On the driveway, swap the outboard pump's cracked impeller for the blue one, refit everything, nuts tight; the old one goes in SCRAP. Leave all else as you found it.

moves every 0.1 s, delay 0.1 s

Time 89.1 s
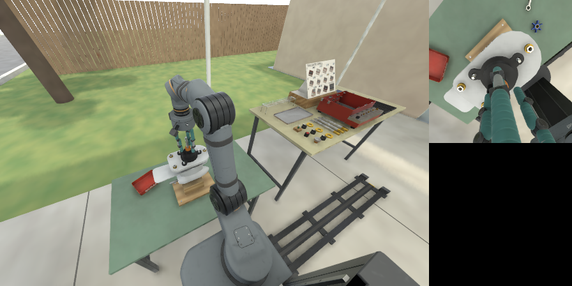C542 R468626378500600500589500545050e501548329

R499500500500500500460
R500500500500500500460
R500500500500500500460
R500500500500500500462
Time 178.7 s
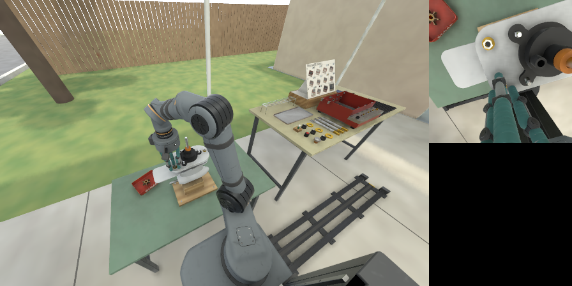C542 R452639359500600500561500579028e499549327

hold
hold
R500501500500500500482
hold
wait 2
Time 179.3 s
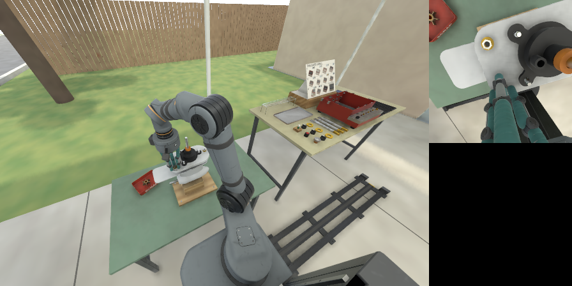C542 R453639359500600500561500579019e499549327

hold
R500500500
hold
hold
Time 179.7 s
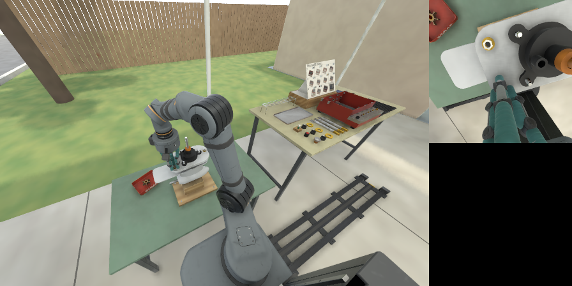C542 R453639359500600500561500579018e499549327

hold
hold
R500496500500498500500
R501491500500495500500
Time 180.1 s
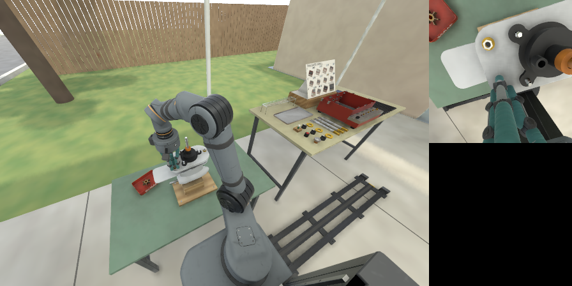C542 R453638359500600500559500581018e499549326

R503484501500491500500
R507480504500487500500
R516485508500484500500
R524494511500483500500
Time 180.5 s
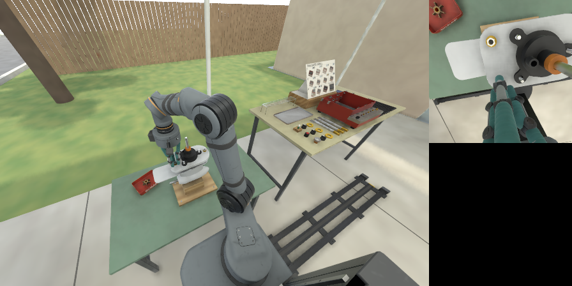C542 R456632361500600500544500590018e503548326

R523500511500487499500
R516504508500491499500
R507506504
R502506501
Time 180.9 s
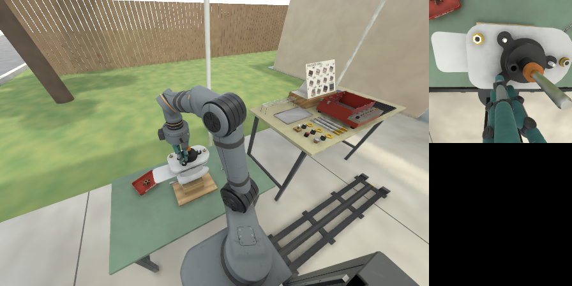C542 R463633364500600500531500595018e507548326

R500505500
R500505500
hold
hold
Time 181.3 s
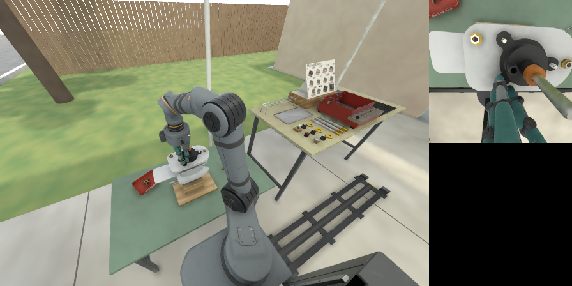C542 R463635364500600500531500595018e507548327

hold
R499502500
R500505500
R500507499
R500506500500500500510
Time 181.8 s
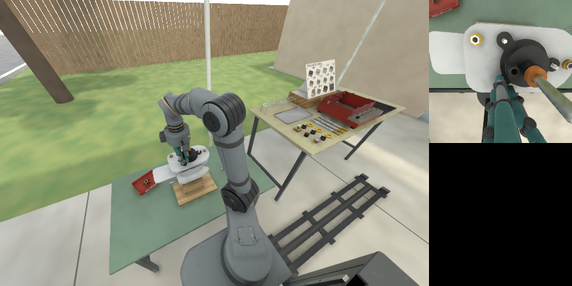C542 R463637364500600500531500595018e507548327

R500503500500500500506
hold
R500500500
hold
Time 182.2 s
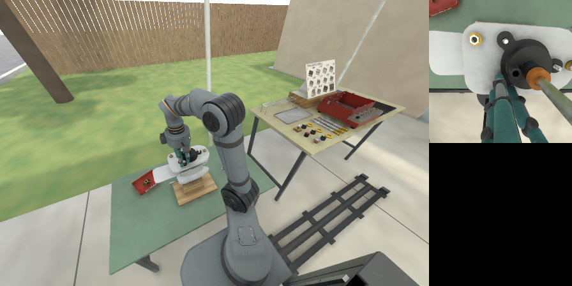C542 R463638364500600500531500595024e506548327

hold
R500498500
R500497500
R500496500
R500496500
hold
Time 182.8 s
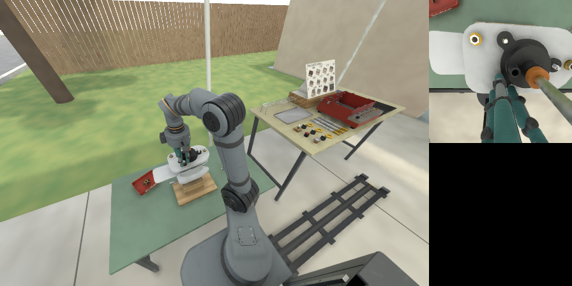C542 R463636364500600500531500595024e507548327

hold
R500500500500500500497
hold
hold
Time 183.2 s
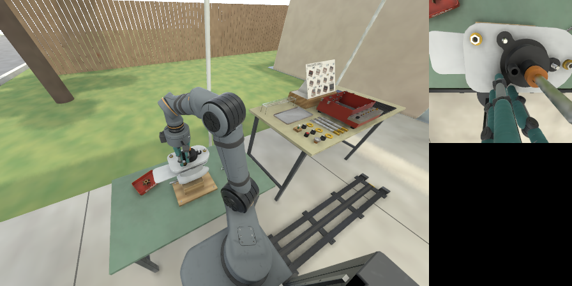C542 R463636364500600500531500595021e507548327

hold
R503500495
R505500493
R507500501
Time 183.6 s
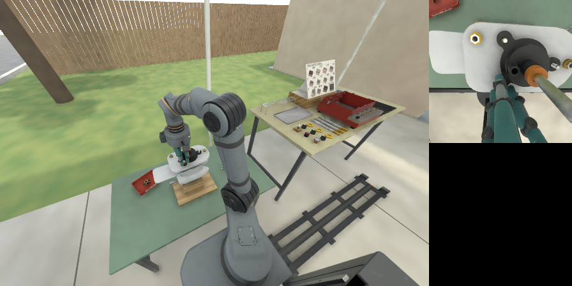C542 R464636363500600500531500595022e508547325

R508500508
R500499511
R487500508500500500500
R483500499
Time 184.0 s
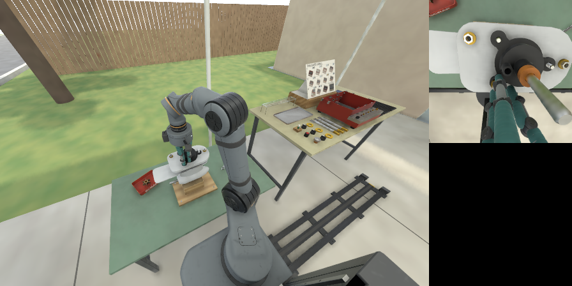C542 R463636366500600499531501595021e505548329

R490500490
R504500485
R511500485
R512499500
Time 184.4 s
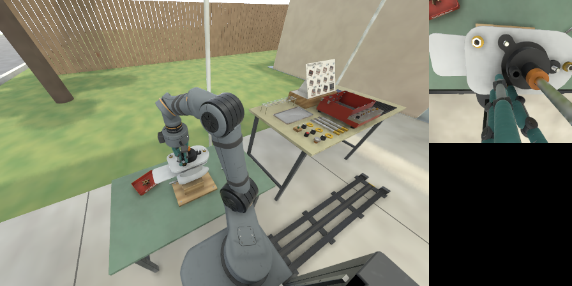C542 R463636362500600501531499595021e508547325

R510500512
R502500515
R489500508
R484500499
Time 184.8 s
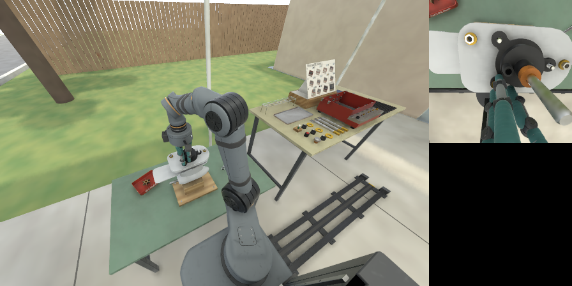C542 R464636366500600499531501595022e505548328

R490500490
R504500485
R511500486
R512499501
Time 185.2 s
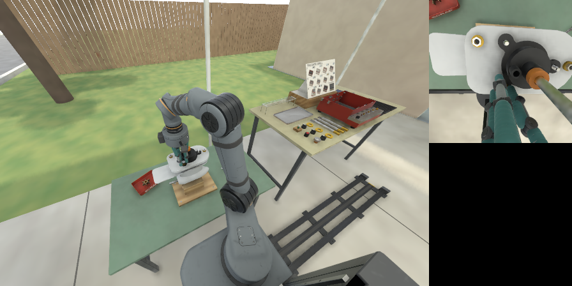C542 R463636362499600501530499595022e508547325

R510500513
R502499515
R489499508
R484500499
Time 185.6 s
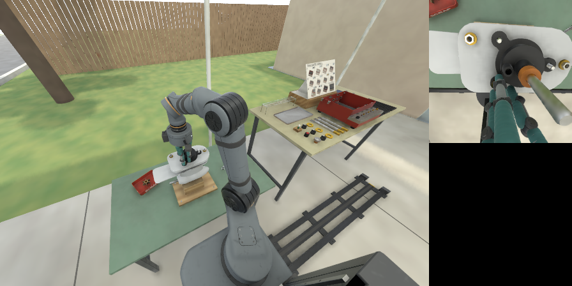C542 R463636366500600499531501595021e505548328

R490500490
R504500485
R511500485
R512499501
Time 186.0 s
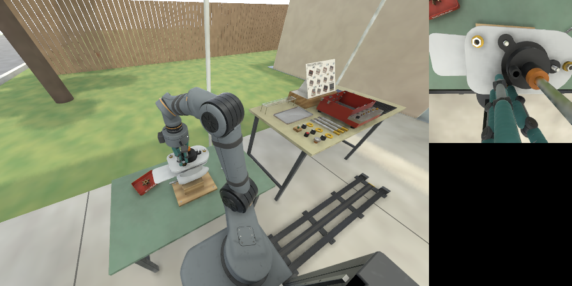C542 R463636362500600501530499595022e508547325

R511500513
R502500515
R488500508
R483500498
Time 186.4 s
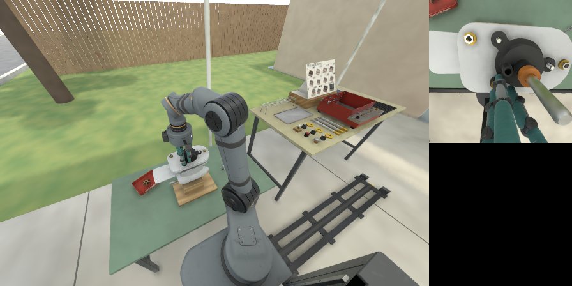C542 R463636366500600499531501595021e505548329

R490500490
R504500485
R511500486
R511500501
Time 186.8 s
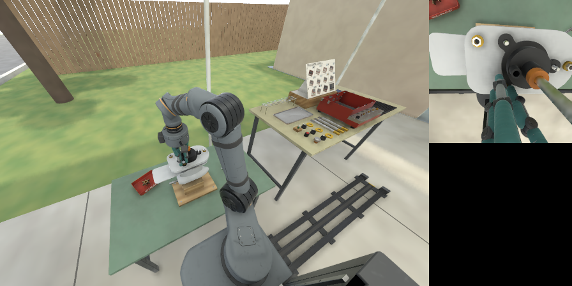C542 R463636362500600500531500595021e508547325

R510500513
R502500515
R489500508
R484500499
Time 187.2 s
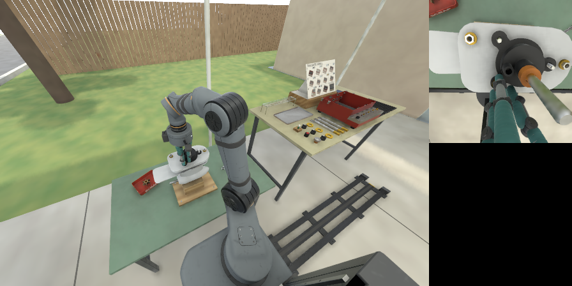C542 R464636366500600499531501595022e505548328

R490500490
R504500485
R511500485
R511499501
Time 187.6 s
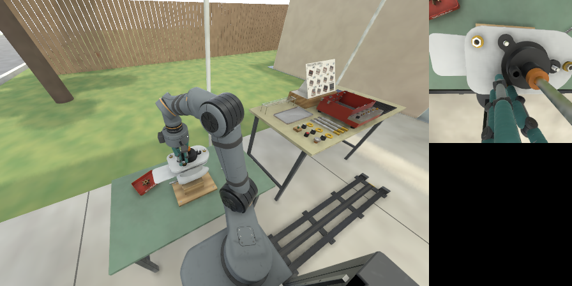C542 R463636362500600500531500595021e508547325

R510500513
R502500515
R489500509
R490500502
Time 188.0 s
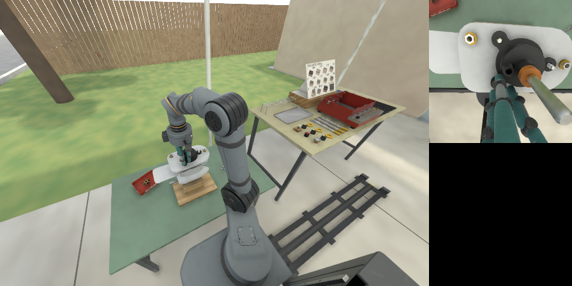C542 R463636366500600499531501595021e505548329

R499500496
R505499493
hold
hold
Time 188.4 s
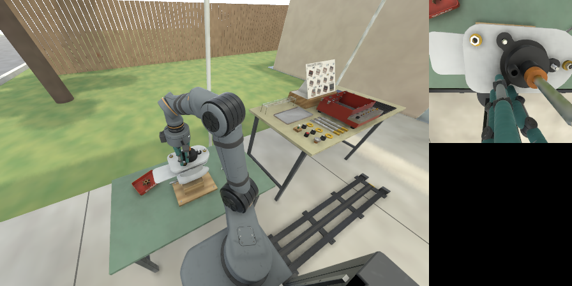C542 R463636364500600500531500595021e507548327

hold
hold
hold
R502501495
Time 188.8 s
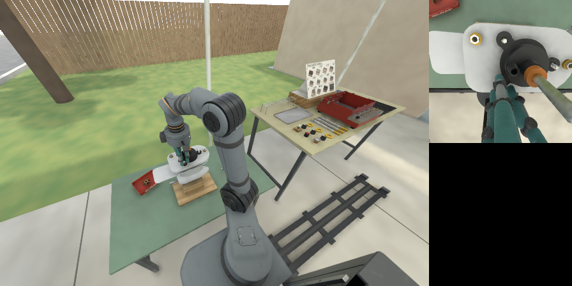C542 R463636364500600500531500595021e507548327

R504501493
R507500501
R508500509
R499499511
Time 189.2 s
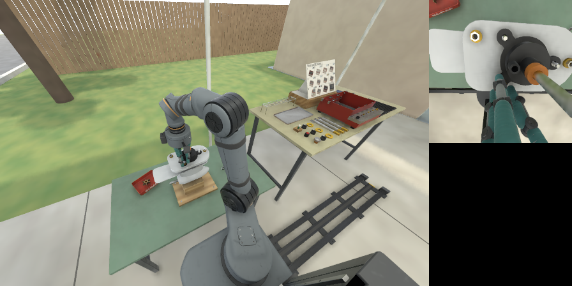C542 R465636364500600500531500595021e509547326

R487500507
R484500499
R491500490
R504500485
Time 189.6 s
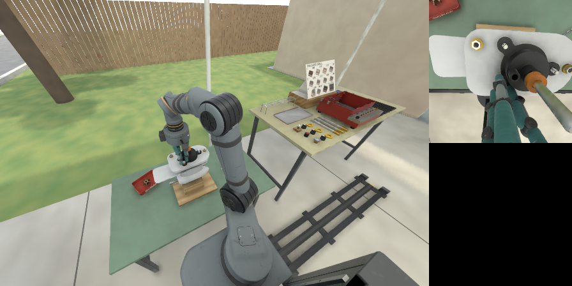C542 R462636365501600500531499595021e505548327

R511500485
R511499499
R510500512
R503500516
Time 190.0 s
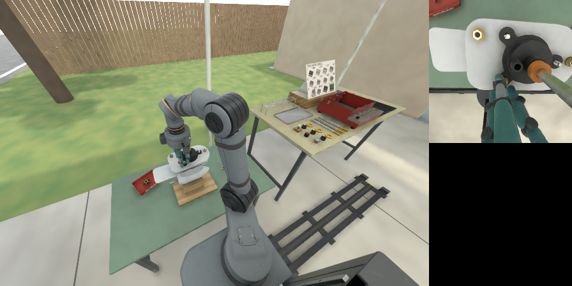C542 R464636363499600500530500595021e509547326

R494500515
R491499504
R489500491
R495500493
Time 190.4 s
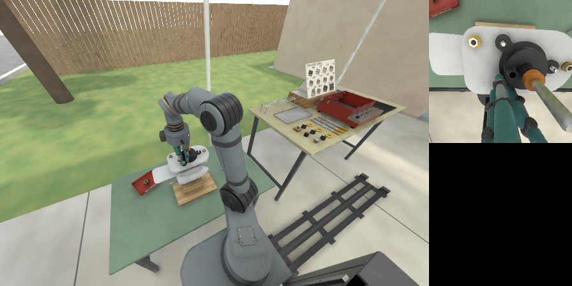C542 R461636365500600500531500595021e504548327

R505500497
R505500498
hold
hold
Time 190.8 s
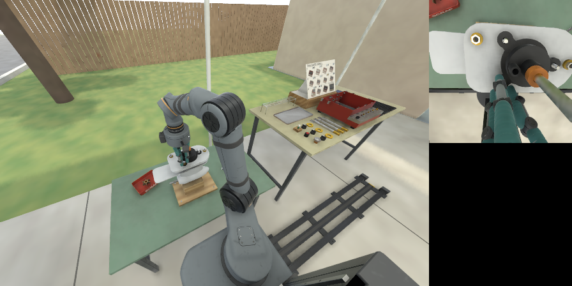C542 R463636364500600500531500595021e506548326

hold
R500495500500496500500
R499490500500492500500
R495488500500487500500
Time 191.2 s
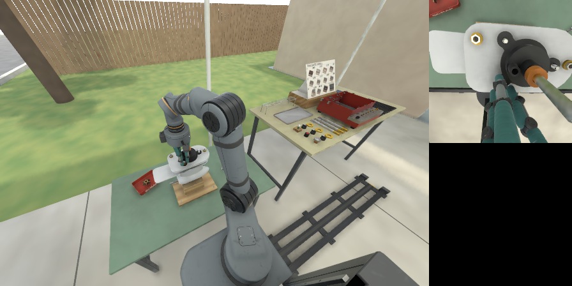C542 R463634364500600500527500596021e507548326

R489488500500483500507
R483493500500482499500
R479497501500482499500
R478500505500481500500
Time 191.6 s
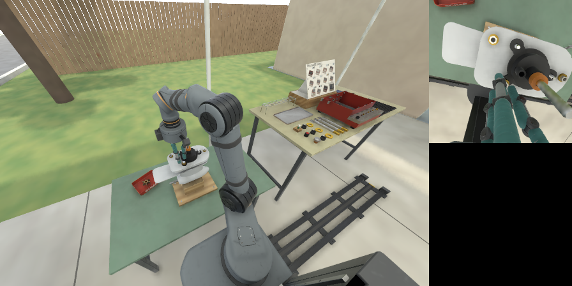C542 R456630365500600500499500600028e502549328

R479501510501481501500
R482501514501482500500
R484501516500482500500
R485502518500482500500
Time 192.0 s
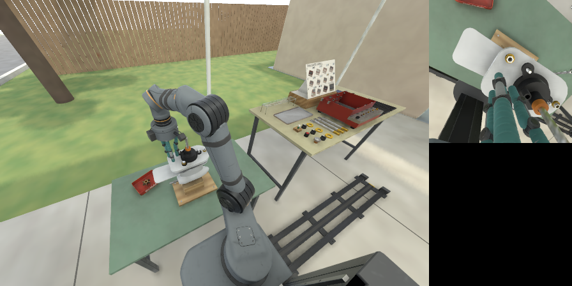C542 R448630370500600500470500596028e494552333

R488502519501482500500
R491501516501486501500
R494500510500490501500
R497500505500495500500
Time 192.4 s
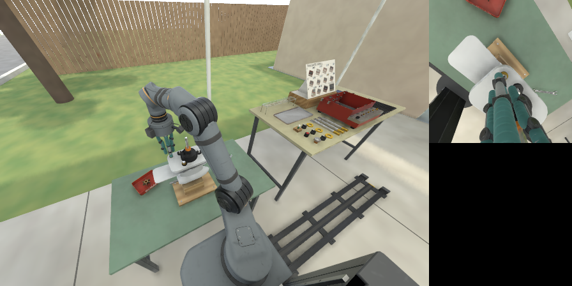C542 R444631376500600500452500588028e489556338

hold
hold
hold
R501505501
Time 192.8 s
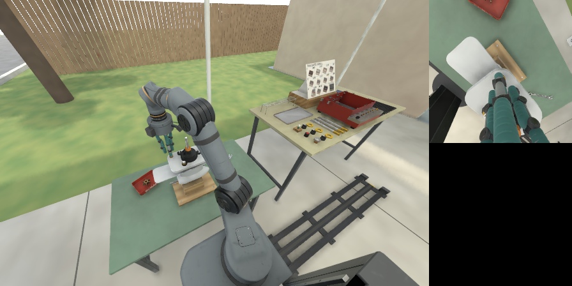C542 R444631377500600500449500586028e488556338

R500511501
R500514500
R500514499
R500512500
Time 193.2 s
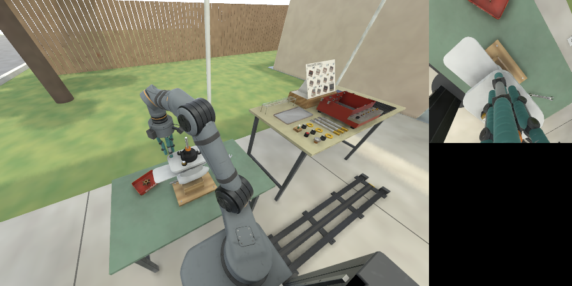C542 R444637377500600500449500586028e488557339

R500510500
R500506500
hold
hold
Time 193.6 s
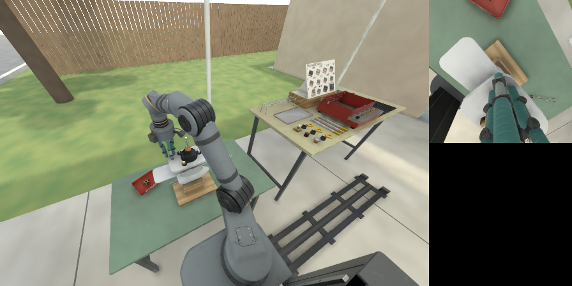C542 R444639377500600500449500586028e488557339

hold
R500500500500500500482
hold
hold
hold
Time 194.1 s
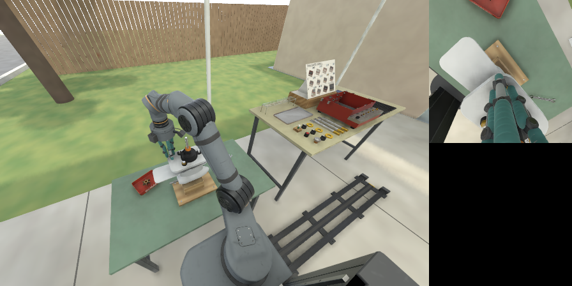C542 R444639377500600500449500586019e488557339

hold
hold
hold
hold
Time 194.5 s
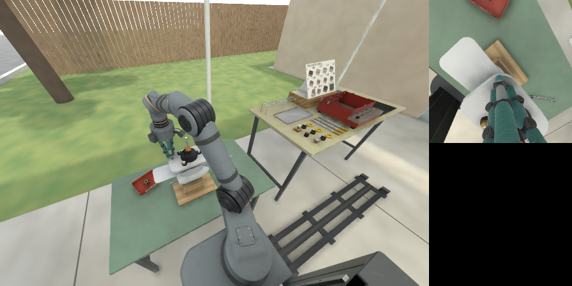C542 R444639377500600500449500586018e488557339

hold
hold
R500496500500502500500
R500491500500504500500
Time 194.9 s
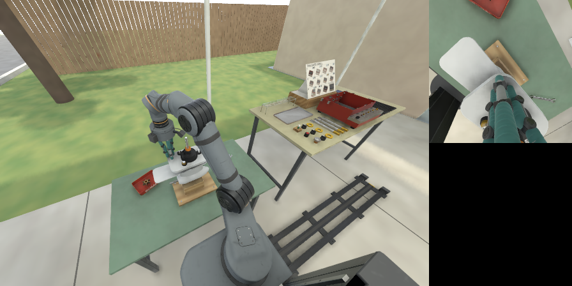C542 R444639377500600500450500586018e488557339

R503485502500509500500
R507481504500514500500
R515485508500516500500
R522493511500516500500
